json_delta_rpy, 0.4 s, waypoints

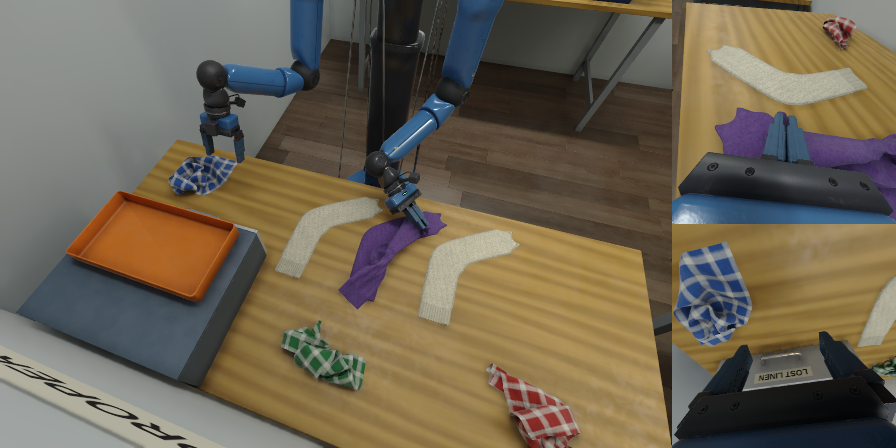R 452 -377 174, 31 0 -95, 0 100 0, 94. L 429 236 40, 41 76 -50, 88 -48 0, 6. Base. Camera 1004 201 885, -50 -21 -84, -33 94 -4

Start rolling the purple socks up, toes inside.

{"left": {"position": {"x": -1.3, "y": 0.6, "z": -9.2}, "grip": 0.03}, "base": {"forward": 0.1, "left": -0.1, "turn_left": 0.0}}
